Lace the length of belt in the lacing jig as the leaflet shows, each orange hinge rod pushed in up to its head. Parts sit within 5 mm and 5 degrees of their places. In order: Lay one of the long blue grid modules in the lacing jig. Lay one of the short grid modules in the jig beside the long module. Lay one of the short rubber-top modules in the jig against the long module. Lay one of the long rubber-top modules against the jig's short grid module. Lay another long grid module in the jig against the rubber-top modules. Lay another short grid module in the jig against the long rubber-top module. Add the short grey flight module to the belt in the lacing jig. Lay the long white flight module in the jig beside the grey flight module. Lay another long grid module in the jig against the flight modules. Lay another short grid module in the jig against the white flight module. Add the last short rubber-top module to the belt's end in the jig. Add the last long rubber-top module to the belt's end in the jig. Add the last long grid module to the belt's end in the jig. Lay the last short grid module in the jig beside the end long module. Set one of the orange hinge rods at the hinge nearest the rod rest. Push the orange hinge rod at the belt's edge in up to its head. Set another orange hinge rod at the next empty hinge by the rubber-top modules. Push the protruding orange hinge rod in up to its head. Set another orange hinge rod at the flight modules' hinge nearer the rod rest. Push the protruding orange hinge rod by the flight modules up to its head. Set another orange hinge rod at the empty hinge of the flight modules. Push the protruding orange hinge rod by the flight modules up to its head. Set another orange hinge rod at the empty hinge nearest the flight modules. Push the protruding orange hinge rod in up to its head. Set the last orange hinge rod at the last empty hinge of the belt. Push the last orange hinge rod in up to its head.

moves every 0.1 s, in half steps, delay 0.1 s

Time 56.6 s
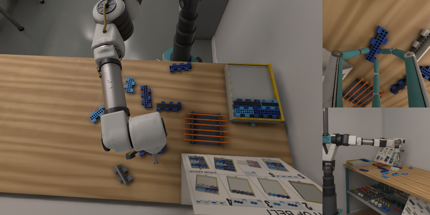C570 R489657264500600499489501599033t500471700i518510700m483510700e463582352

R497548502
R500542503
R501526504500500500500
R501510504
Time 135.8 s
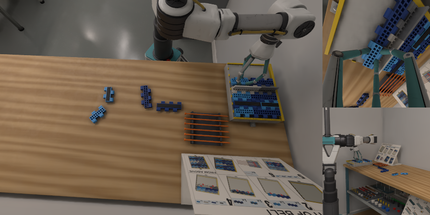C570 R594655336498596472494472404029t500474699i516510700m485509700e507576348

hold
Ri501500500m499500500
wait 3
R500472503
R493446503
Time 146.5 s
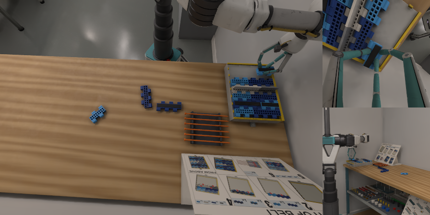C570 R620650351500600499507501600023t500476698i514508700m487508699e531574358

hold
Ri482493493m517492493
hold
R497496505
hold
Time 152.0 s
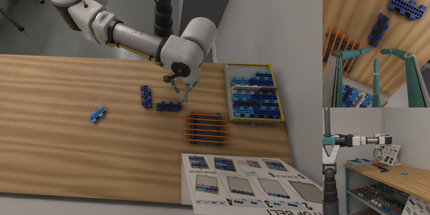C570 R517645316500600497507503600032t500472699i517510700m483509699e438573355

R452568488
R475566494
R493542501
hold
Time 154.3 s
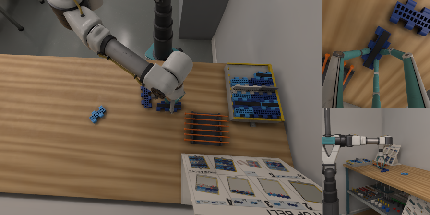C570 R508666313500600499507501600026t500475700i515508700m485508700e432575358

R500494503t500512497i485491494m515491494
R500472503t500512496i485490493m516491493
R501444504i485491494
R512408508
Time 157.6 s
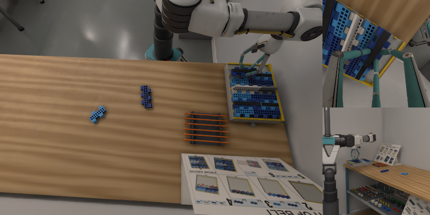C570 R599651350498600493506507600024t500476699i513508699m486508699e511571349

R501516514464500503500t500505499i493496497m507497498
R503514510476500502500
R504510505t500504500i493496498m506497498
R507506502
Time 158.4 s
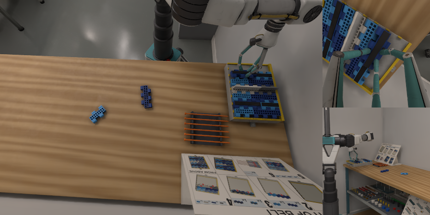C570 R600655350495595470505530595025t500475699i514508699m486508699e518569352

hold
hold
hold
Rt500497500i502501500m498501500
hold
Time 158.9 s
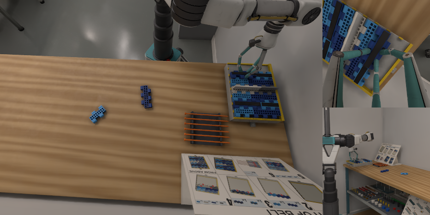C570 R600656349496595471505530595025t500475699i514508699m486508699e518569352

hold
Ri501501500m499501500
hold
Rt500499500
Ri501500500m499500500
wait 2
R500472503
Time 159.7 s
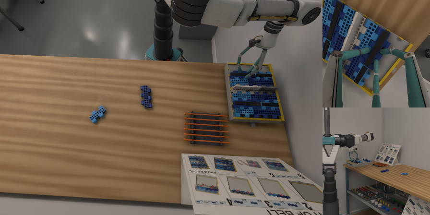C570 R600656349496595471505530595032t500471699i517510699m483510699e518569352

R494446502500502500500
R468428495502512499500
R433430487504522499500
R402450476507534499500
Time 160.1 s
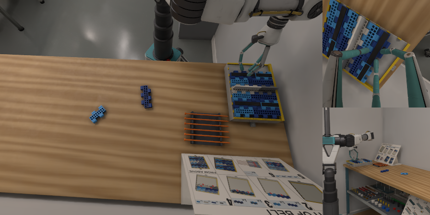C570 R599649349495596471507530595032t500471699i517510699m483510699e516566351

R382474471509540498500
R371490470509544498500
R367498468509546498500
R365496469507546497500
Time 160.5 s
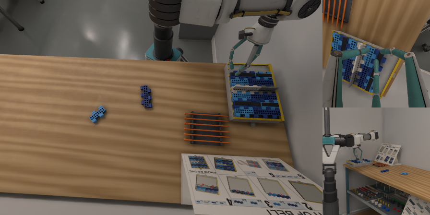C570 R580643345491597477528525593032t500471699i517510699m483510699e499565346

R365498469509546495500e369510492
R365496469509546495500
R365496469509546495500
R367496471506546495500
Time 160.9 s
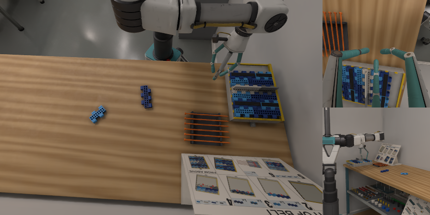C570 R556643339489598484553519583032t500471699i517510699m483510699e476567345

R365498469506546495500
R365498469506546495500
R365498469505546493500
R365496469505546493500
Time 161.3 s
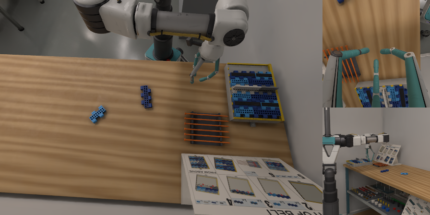C570 R536643335489599491572514568032t500471699i517510699m483510699e452570349

R365496472504546492500
R364496471504546492500
R364498471504546492500
R364500471502546493500
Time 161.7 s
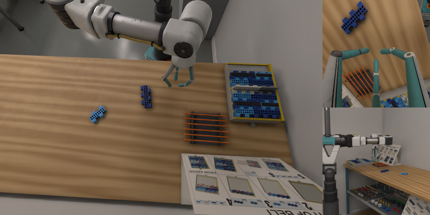C570 R513643330492600496588509546032t500471699i517510699m483510699e430574359

R368506473502546493500
R386528476501540494500
R408552481501530494500
R443568489499518496500
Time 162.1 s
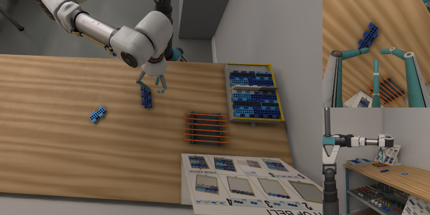C570 R488645324497600500598503517032t500471699i517510699m483510699e414577371

R471566495499510498500
R490546500
hold
hold
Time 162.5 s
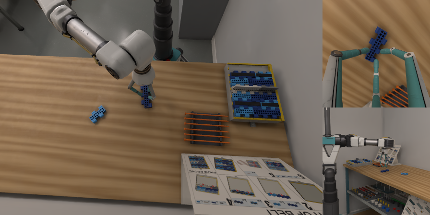C570 R480655322499600500600501509032t500471699i517510699m483510699e410578376

hold
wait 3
R502496503
hold
hold
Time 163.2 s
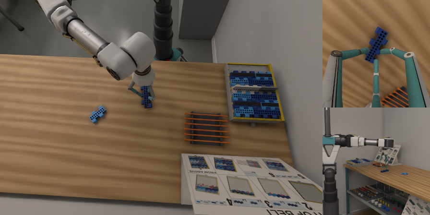C570 R480657322499600500600501509032t500471699i517510699m483510699e410578376

hold
hold
R500520503
R498540501
R498550501
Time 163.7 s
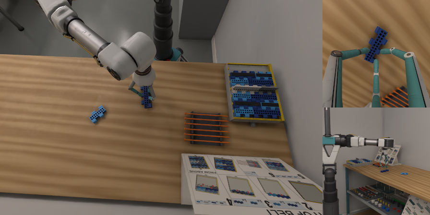C570 R481658322499600500600501509032t500471699i517510699m483510699e410578376

R498544501
R500526503
hold
hold
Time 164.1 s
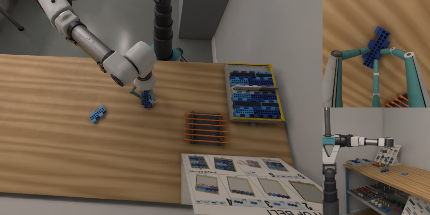C570 R480665322499600500600501509032t500471699i517510699m483510699e411577375

R500498503
Re498528507
hold
hold
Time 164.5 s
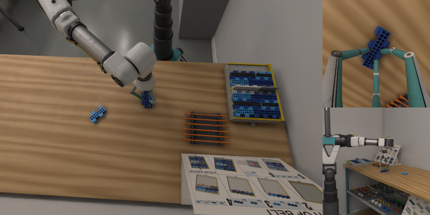C570 R480666322499600500600501509032t500471699i517510699m483510699e411578375

hold
hold
Rt500502500i497499500m502499500
Rt500504500i496498500m504498500
Rt500504500i496498500
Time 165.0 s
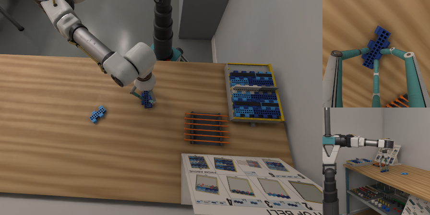C570 R480666322499600500600501509031t500472699i517509699m483509699e410581376

Rt500504500i496497500m504498500
Rt500503499i495497498m504498498
R500492503t500507498i489494496m510494496
R500472503t500512496i484491493m515491494
R502442503
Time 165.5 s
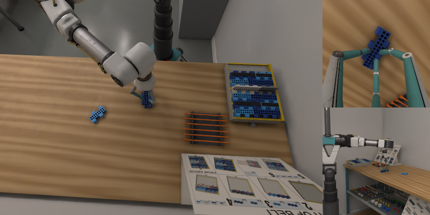C570 R480666322499600500600501509025t500475699i514508700m486508699e410581376

R507408505
R513384507m515492494e506502495
R540386514
R572406522500496500500
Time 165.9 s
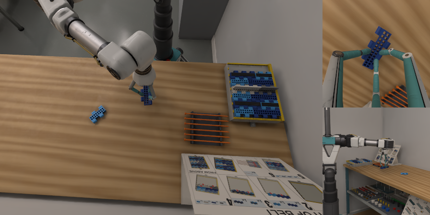C570 R481654322499600500600501509024t500476698i513508699m486508699e410580376

R605442532500488500500
R625472538500478500500
R633490542500470500500
R636496542500464500500
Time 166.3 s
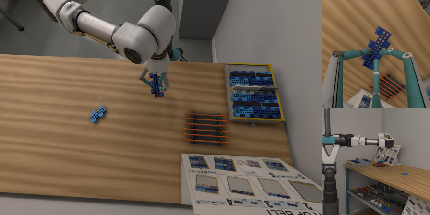C570 R494642325499600500599501513024t500476698i513508699m486508699e418577368

R637498544502460499500
R637498544502456499500
R636498542500456500500
R636496542499456498500
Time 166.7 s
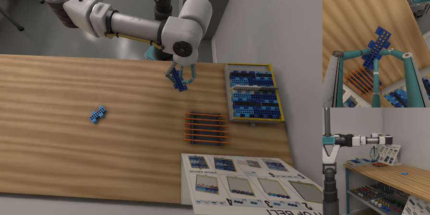C570 R520641333499600500593501537024t500476698i513508699m486508699e435573356

R636496542499456498500
R636496542500456497500
R636496542502456499500
R636498542500456500500e626484478
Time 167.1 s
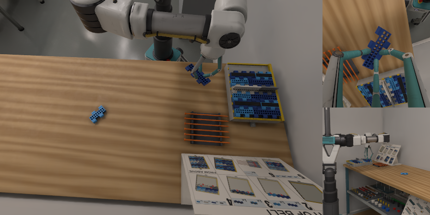C570 R541641339499600499582501557024t500476698i513508699m486508699e456569348

R635498543499456498500e630480486
R636496542499456498500
R635496543499456498500
R636494542499454498500
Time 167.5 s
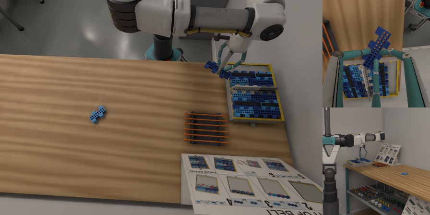C570 R568642346499600500561501579024t500476698i513508699m486508699e480566345

R636498542499454498500
R636496542500456497500
R636498542500456497500
R633498542499456498500t500510498i485491494m516493495
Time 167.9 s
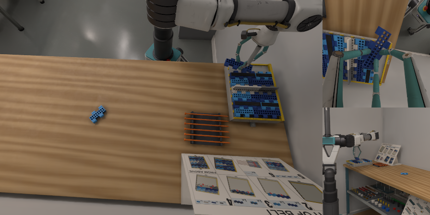C570 R592641353499600499538501592024t500476698i513508699m486508699e503565347

R629506540499458498500
R620516537499462498500
R584538528499472498500
R544550516
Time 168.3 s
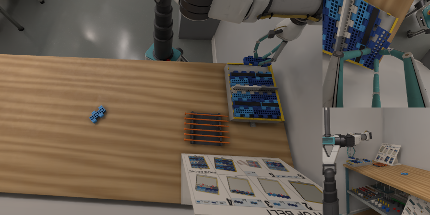C570 R614643359499600500514500599024t500476699i513507699m487508699e526567356

R512540506
R500520503
hold
hold
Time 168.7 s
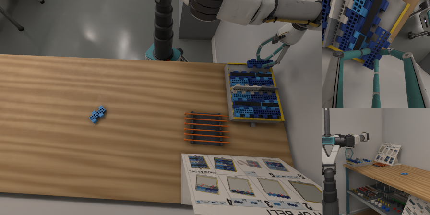C570 R620650361500600499507501600024t500476699i513507699m487508699e531570358

hold
hold
hold
R498498504
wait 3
R498512501t500509498i486493495m513493495
R498526497503500500500t500507499i488494496m511494496
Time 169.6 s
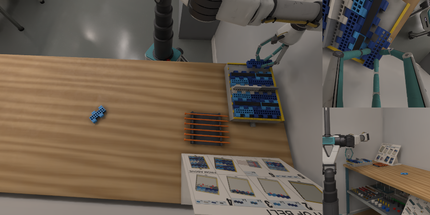C570 R620650361500600499507501600024t500476699i513507699m487508699e531570358

R501526492t500506499i490495497m509495497
R506514488t500505499i491496497m508496497
R507502489494500499500t500505499i492496497m508497497
R501500492487500500500t500504499m507497498
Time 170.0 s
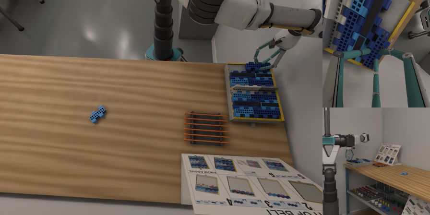C570 R620654359500600501507499600024t500475699i513508699m486508699e531573358

R499502498476500502500i493497497m506497498
R498504507466500502500
R500506513458500502500t500503499i493497498
R500504516461500503500m506497498
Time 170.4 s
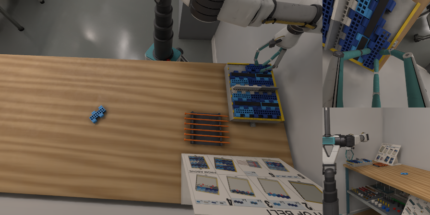C570 R620655357499599489507511599025t500475699i514508699m486508699e533571359

R502500512473500501500i494497498
R499500506486500501500
hold
R498498501
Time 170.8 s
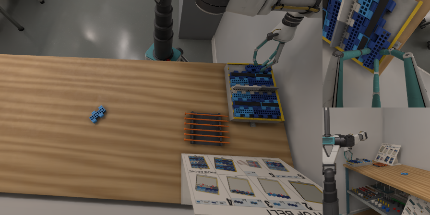C570 R621656358498596472507528596025t500475699i514508699m486508699e536568362

hold
Rt500497500i502501500m497501500
Rm498501500
Ri502501500m498501500
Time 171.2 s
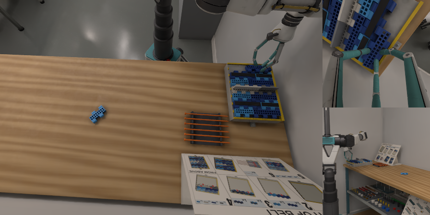C570 R621656358498596471507529595028t500473699i515509699m485509699e536568362

hold
hold
hold
Rt500499500i501501500m499501500
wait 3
R498472504e498482501
R494446502
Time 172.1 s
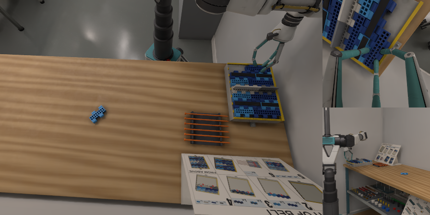C570 R620656358498596471507529595033t500471699i517510699m483510699e536568362

R467428493502496499500
R432432485503492500500
R398452474506488501500
R377474468506486501500
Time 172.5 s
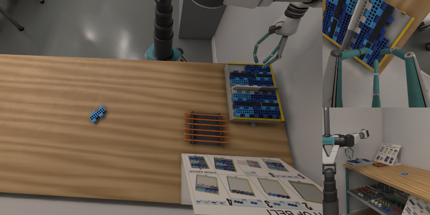C570 R614645356499596472504528596033t500471699i517510699m483510699e530562359

R364490465506486501500
R363496463506486501500
R363498463504486502500
R363498463505484503500
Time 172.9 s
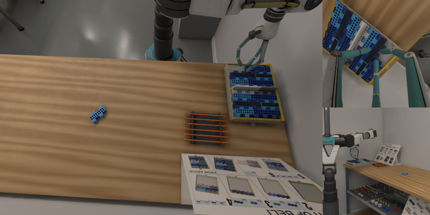C570 R591643350502597475496525597033t500471699i517510699m483510699e507560349

R364498465505484503500
R364496465507484502500e347516492
R363496466507484502500e348518502
R363496466507486502500
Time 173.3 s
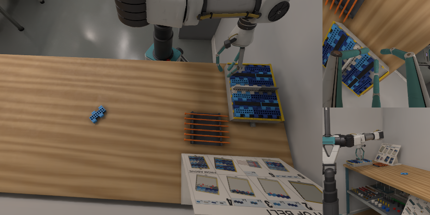C570 R568643343503598478486522597033t500471699i517510699m483510699e481563345

R364496465504486502500
R364498465504486502500
R363498463504484502500
R363498463505484503500
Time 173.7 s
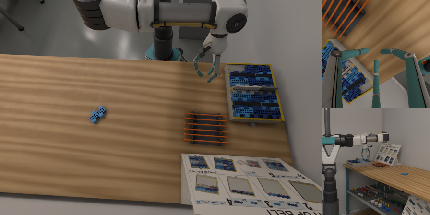C570 R544643337505598482478519596033t500471699i517510699m483510699e455567348

R363498463505484503500
R364498465505484503500
R364496465505484503500e390544570
R364496465505486503500e398546571
